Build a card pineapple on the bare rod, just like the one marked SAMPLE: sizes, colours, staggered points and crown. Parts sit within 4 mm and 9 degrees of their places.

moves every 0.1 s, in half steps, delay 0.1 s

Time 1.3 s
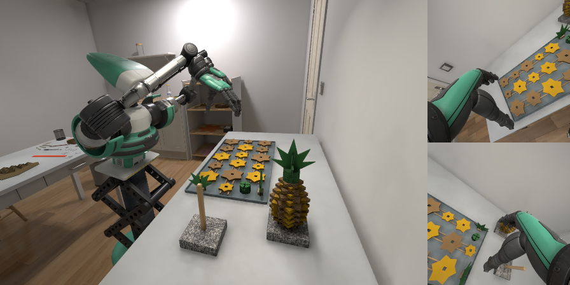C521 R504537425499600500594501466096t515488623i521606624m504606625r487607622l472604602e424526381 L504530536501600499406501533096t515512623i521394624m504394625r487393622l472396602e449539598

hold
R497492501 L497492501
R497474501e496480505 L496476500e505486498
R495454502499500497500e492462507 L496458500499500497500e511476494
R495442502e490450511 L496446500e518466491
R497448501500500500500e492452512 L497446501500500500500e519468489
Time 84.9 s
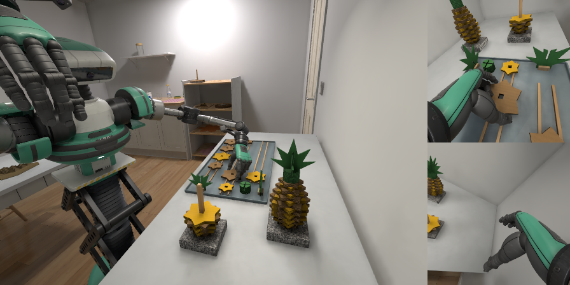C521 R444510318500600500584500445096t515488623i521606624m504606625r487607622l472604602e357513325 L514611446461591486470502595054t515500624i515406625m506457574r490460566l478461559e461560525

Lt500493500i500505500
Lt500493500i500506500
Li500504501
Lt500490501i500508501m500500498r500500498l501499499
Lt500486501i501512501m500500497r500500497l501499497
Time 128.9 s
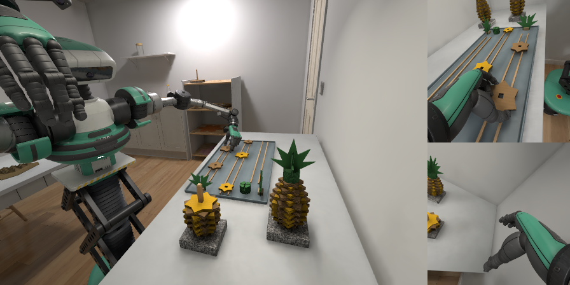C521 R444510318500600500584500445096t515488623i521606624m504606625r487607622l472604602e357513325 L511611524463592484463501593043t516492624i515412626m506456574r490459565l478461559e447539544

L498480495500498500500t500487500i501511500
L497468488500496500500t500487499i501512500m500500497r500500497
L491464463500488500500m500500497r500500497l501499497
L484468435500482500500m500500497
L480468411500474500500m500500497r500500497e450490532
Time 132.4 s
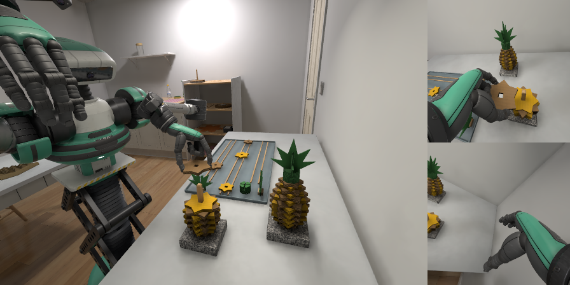C521 R444510318500600500584500445096t515488623i521606624m504606625r487607622l472604602e357513325 L483565380511591461403501477041t515490624i515413625m506455563r490458556l478459551e475542472

hold
L503500484502500501500
L506500463
L507500442502500501500
L510502432502498501500
L510500441
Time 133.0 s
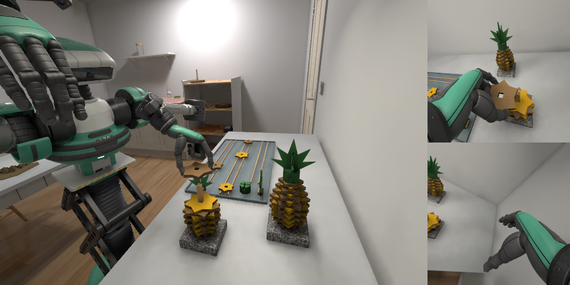C521 R444510318500600500584500445096t515488623i521606624m504606625r487607622l472604602e357513325 L484565372510592462403501477041t515490624i515413625m506455563r490458556l478459551e473541463

L507500457
L503506479500500500500
L501514494
L500520500
L500522500t501489500i500513500r500499499
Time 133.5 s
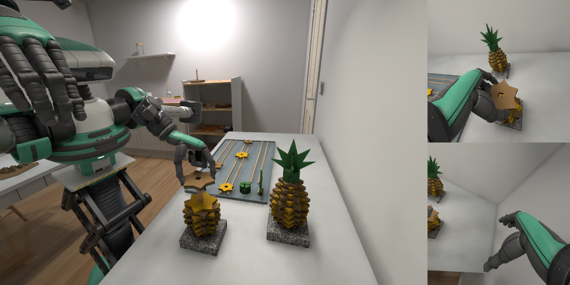C521 R444510318500600500584500445096t515488623i521606624m504606625r487607622l472604602e357513325 L485567364509592463403500476041t515490624i515413625m506455563r490458556l478459551e471542458

L500528500e502506505
L500536500
L499542502
L497544501
L500538500
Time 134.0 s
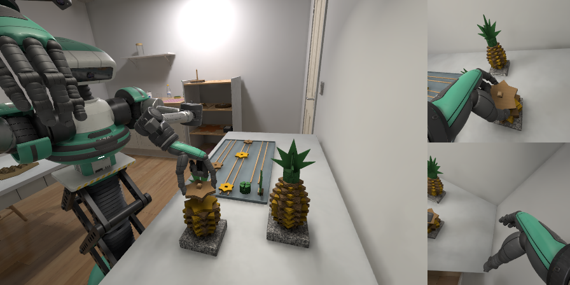C521 R444510318500600500584500445096t515488623i521606624m504606625r487607622l472604602e357513325 L486576364510592463403501476041t516490625i515413626m506455563r490457556l478458551e471546459

L498528499t500491499i501509500
L500514500t500497500i500503500
L499506502t500501500i500499500
Lt500502500i500499500
Lt500502500i500499500
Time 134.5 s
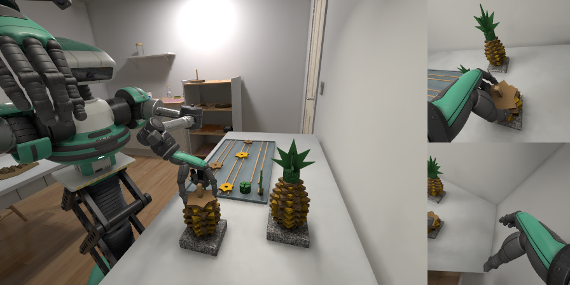C521 R444510318500600500584500445096t515488623i521606624m504606625r487607622l472604602e357513325 L485581364510592463403501476043t516491625i515411625m506455563r490457556l478458551e471548459

Lt500503500i500498500
Lt500508500i500494500m500500502r500501501l500501501
Lt499513500i500491500m500501505r500501502l501503503
Lt499510500i500494500m500502507r500502506l500501504
Lt499504500i500499500m500501508r500501504l500501503
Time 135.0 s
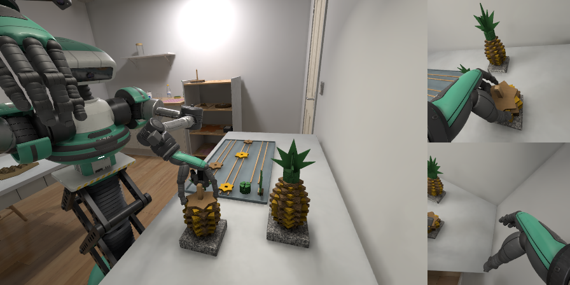C521 R444510318500600500584500445096t515488623i521606624m504606625r487607622l472604602e357513325 L485581364510592463403501476057t516501625i514403625m506456566r490458557l479460552e471548459

L500496500t500498500i501503500m500500507r500502508l500500506
L500484500t500492500i501508500
L497474505t500492500i500504500
L495478524500502500500t500497500i500504500
L493490548500506500500t500498500i500503500
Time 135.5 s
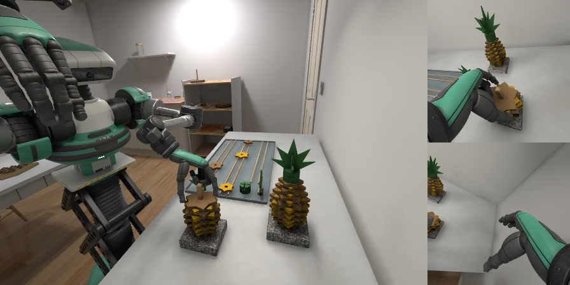C521 R444510318500600500584500445096t515488623i521606624m504606625r487607622l472604602e357513325 L485578365510592463403500476049t515496625i515408626m506456574r490460566l478461559e472547460

L497502578500510500500i500504500m500500499r500499499e522502581
L504508599500512500500t500500499i500501500m500501500r500499500e522504608
L517512610500512500500i500502500m500501500e517504623
L529516608499512502500t500495500i500506500m500500499r500500499l501500499e507506631
L538518606499512502500t500498500i500501500m500499500r500501500l501500500e495500633
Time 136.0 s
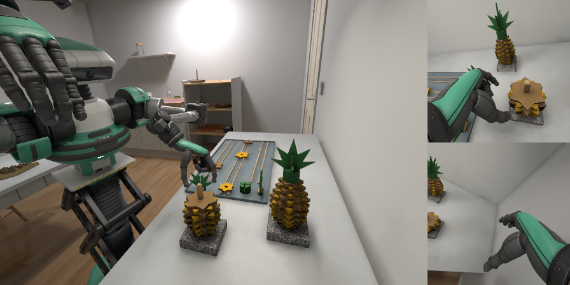C521 R444510318500600500584500445096t515488623i521606624m504606625r487607622l472604602e357513325 L486579386507592461401501485047t515496624i515412626m506457574r490459566l478461559e476548486

L543520606501512503500t500499500i500499500
L543520606502512501500m500500501r500500501l500500501
L541518605500512500500i500498500
L541518605500514500500
L541520605499514502500
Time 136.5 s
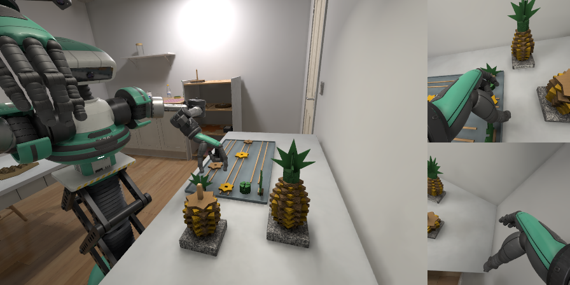C521 R444510318500600500584500445096t515488623i521606624m504606625r487607622l472604602e357513325 L497584413503592461400501495045t515494624i515412626m506456574r490460566l479461560e468546519

L541518605499512502500
L541518605498512499500
L543518606498512499500
L543520606500512500500
L543518606500512500500
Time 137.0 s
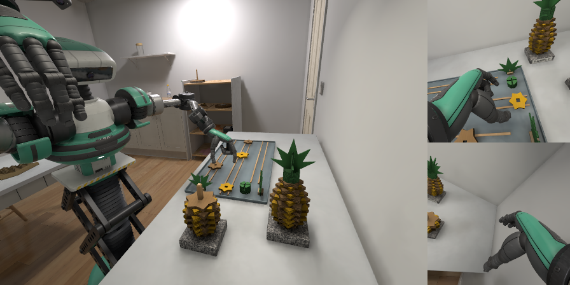C521 R444510318500600500584500445096t515488623i521606624m504606625r487607622l472604602e357513325 L507589439499592461400501507045t515494624i515412626m506456574r490460567l479461560e450538542

L542518604500512500500
L544518604498512499500
L544520604498512499500e454480527
L543520606500512500500e461488522
L541518605500512500500e471494515
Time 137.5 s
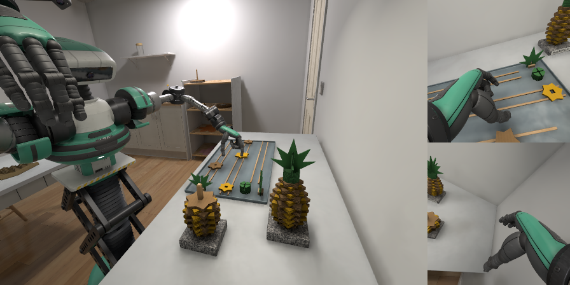C521 R444510318500600500584500445096t515488623i521606624m504606625r487607622l472604602e357513325 L517593466495592461402502517045t515494624i515412626m506456574r490460567l479461560e438532550

L541518605500512500500
L542518604498512499500
L540522598500512500500
L534526587500512500500
L525532560500512500500
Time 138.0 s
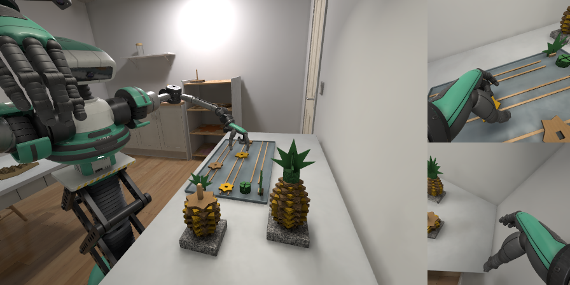C521 R444510318500600500584500445096t515488623i521606624m504606625r487607622l472604602e357513325 L527598492490592461404501527045t515494624i515412626m506456574r490460567l479461560e435533551

L514534535
L505522513501504498500
L500508504
hold
hold
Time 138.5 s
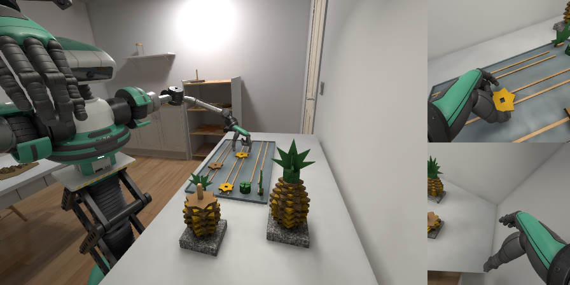C521 R444510318500600500584500445096t515488623i521606624m504606625r487607622l472604602e357513325 L530604498489592462405502532045t515494624i515412626m506456574r490460567l479461560e437534551

L500500500
hold
hold
L500500500
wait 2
L500514500
L502528501499500502500
L502534501
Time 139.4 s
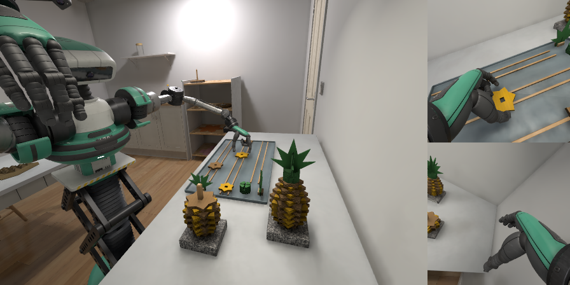C521 R444510318500600500584500445096t515488623i521606624m504606625r487607622l472604602e357513325 L530607498489592462405502532045t515494624i515412626m506456574r490460567l479461560e438535550

L502528501t500497500i500502500
L500518500t500494500i500504500
L500510500i500504500
Lt500495500i500504500
L498500499t500496500i500504500
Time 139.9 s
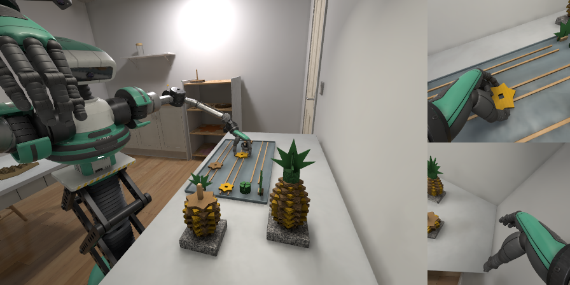C521 R444510318500600500584500445096t515488623i521606624m504606625r487607622l472604602e357513325 L530611498488591461405501531038t515489624i515416626m506456574r490460567l479461560e440536549

Li500504500
Lt500497500i500505500
Li500503500r500500499
Lt500493500i500507500m500500497r500500497l500500498
L500498500t500489499i501511499l501500497
L500494500m500500497r500500497
L498480495t500487499i501512499m500500497r500500497l501499497
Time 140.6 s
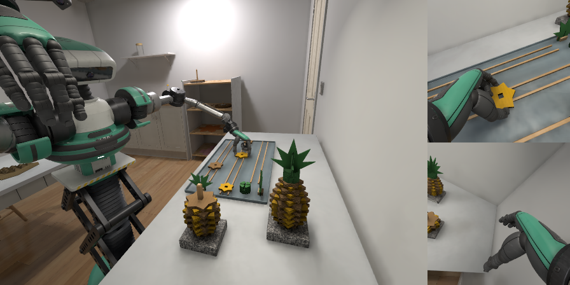C521 R444510318500600500584500445096t515488623i521606624m504606625r487607622l472604602e357513325 L530611498488592461405501531034t515487624i515419626m506456572r490460564l479461557e439536549

L495466487t501487499m500500497r500500497
L487462461m500500497r500500497l500500498
L478464434m500500497r500500497l500500498
L468466408
L464462397m500500497r500499497l500499498
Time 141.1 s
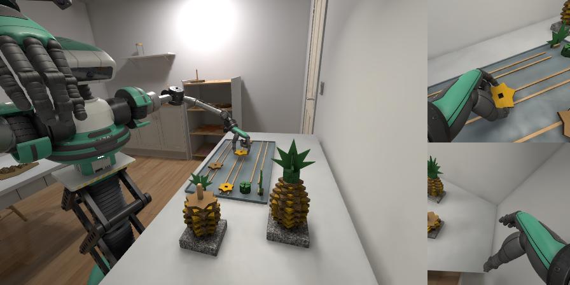C521 R444510318500600500584500445096t515488623i521606624m504606625r487607622l472604602e357513325 L527603489489592461405501531033t515486625i515419626m506456567r490460560l479460554e438533550

L462462392
L464462393m500500497l500499498
L464462393
L464462393m500499498r500499499
L464462393
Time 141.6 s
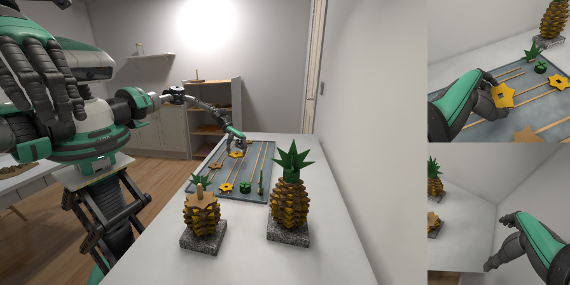C521 R444510318500600500584500445096t515488623i521606624m504606625r487607622l472604602e357513325 L518594462489592461405502532033t515486625i515419626m506456564r490459557l478459552e443534547

L464462393
L463462394r499499499
L464462393
L464462393e559518446
L464462393e560514438
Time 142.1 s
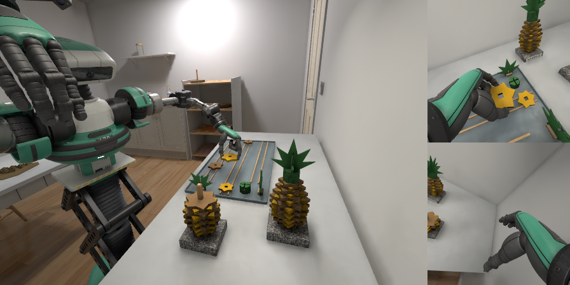C521 R444510318500600500584500445096t515488623i521606624m504606625r487607622l472604602e357513325 L509585435488591461405501531034t515486625i515419626m506455563r490458556l478459551e455540537

L466460393e559512431
L463464394e557516421
L463462394501500498500
L463462394
L464462393
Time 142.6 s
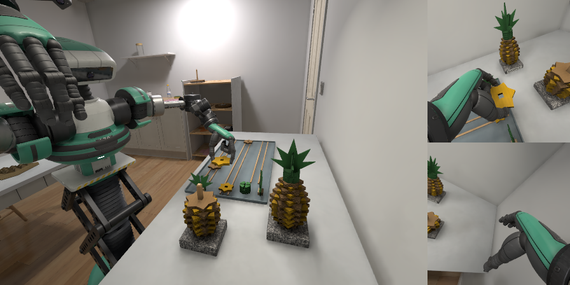C521 R444510318500600500584500445096t515488623i521606624m504606625r487607622l472604602e357513325 L501575409489591461405502531034t515486625i515419626m506455563r490458556l478459551e469543516

L464462393
L465464395
L468466403e520486401
L473474426
L482480449
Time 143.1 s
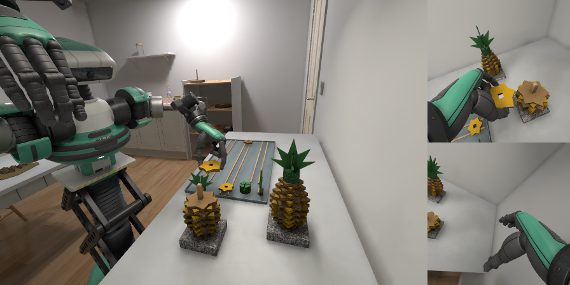C521 R444510318500600500584500445096t515488623i521606624m504606625r487607622l472604602e357513325 L493567383488591461405501531034t515486625i515419626m506455563r490458556l478459551e476541492

L492490474
L498496490
hold
L499500502
hold
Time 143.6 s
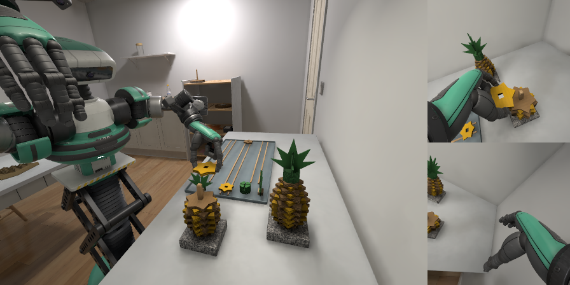C521 R444510318500600500584500445096t515488623i521606624m504606625r487607622l472604602e357513325 L491565378489591461405501531034t515486625i515419626m506455563r490458556l478459551e476541488

hold
hold
L499498502
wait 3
L493500486
L488502468
L482502449501498498500
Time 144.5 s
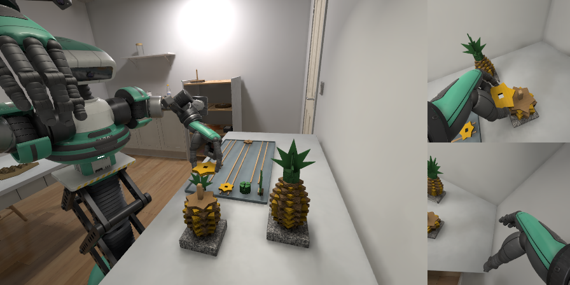C521 R444510318500600500584500445096t515488623i521606624m504606625r487607622l472604602e357513325 L490565375488591461405501531034t515486625i515419626m506455563r490458556l478459551e476541485

L481502442
L482500449
L487502465
L493506481
L498514495
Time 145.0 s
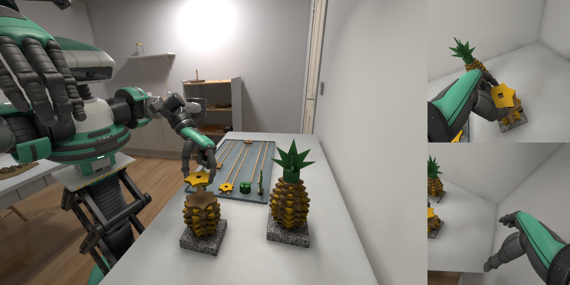C521 R444510318500600500584500445096t515488623i521606624m504606625r487607622l472604602e357513325 L486566365489592461405502530034t515486625i515419626m506455563r490458556l478459551e475541474

L500518500e501502503
L499524502
L499534502
L500544500
L500544500
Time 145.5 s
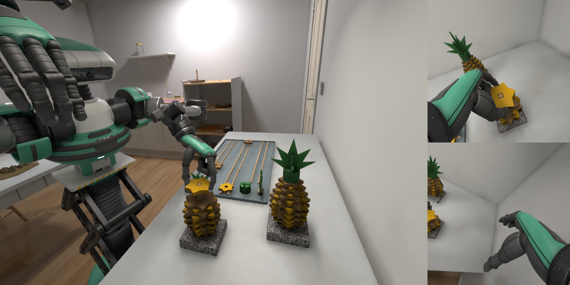C521 R444510318500600500584500445096t515488623i521606624m504606625r487607622l472604602e357513325 L486573365489591461405502530034t515486625i515419626m506455563r490458556l478459551e476544475

L500536500t500491499i501509499
L499522502t500497500i500503500
Lt500501500i500499500
L500502500t500501500i500499500
Lt500502500i500498500
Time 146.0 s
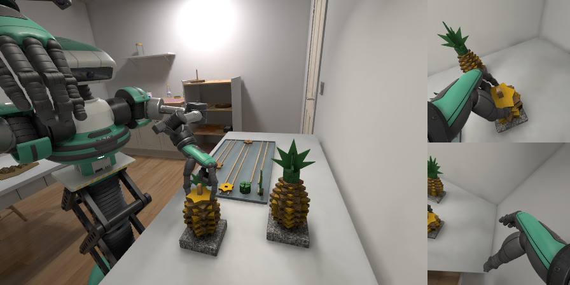C521 R444510318500600500584500445096t515488623i521606624m504606625r487607622l472604602e357513325 L486578365490591461405502530036t516487625i515417626m506455563r490458556l478459551e475546476

Lt500503500i500498500
Lt499507500i500494500m500500502r500501501l500501501
Lt499509500i500493500m500501506r500503503l500501504
Lt498509500r500501506l500501503
Lt498508499i500497499m500500506r500501505l501501506
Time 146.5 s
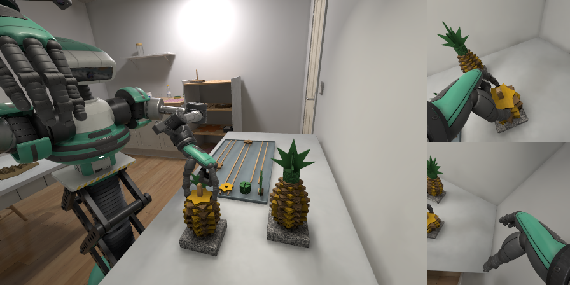C521 R444510318500600500584500445096t515488623i521606624m504606625r487607622l472604602e357513325 L487579365489591461405502530046t515495625i515410626m506456568r490460559l478460554e475546476

Lt499502500i500501500m500500507r500500507l501501506
Lt500497500m500500505l501501504
L499494502t501495500i501503500r500500502
L499480502t500498500i500501500r500500501
L504474511500502500500t500502500i500498500
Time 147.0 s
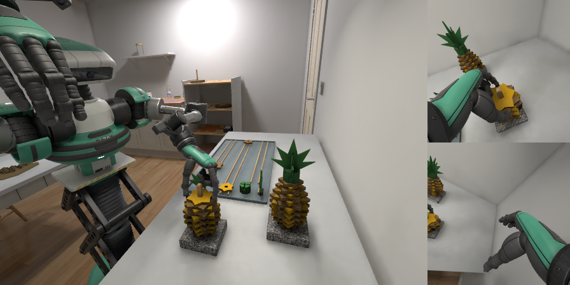C521 R444510318500600500584500445096t515488623i521606624m504606625r487607622l472604602e357513325 L486578365490592461405502530044t515494624i515412625m506456574r490460565l479461559e475546476

L508480530499506502500t500505500i500496500e504488533
L516496556499512502500e505494564
L521504583500518500500i500498500e502500596
L520514602500522500500e494504616
L514518611499524502500
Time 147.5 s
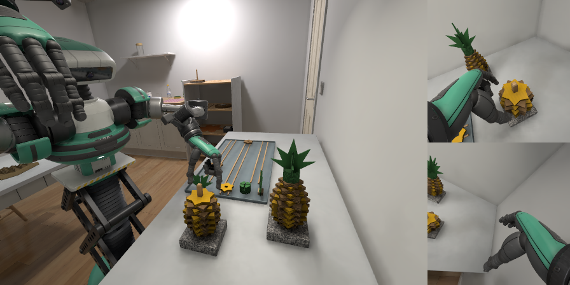C521 R444510318500600500584500445096t515488623i521606624m504606625r487607622l472604602e357513325 L490576380485591462409502541051t515498624i515408626m506456574r490460566l479461559e476545493

L510524611499524502500
L508526610500524500500
L505528611502526501500
L505528611501526503500
L505526611499524502500
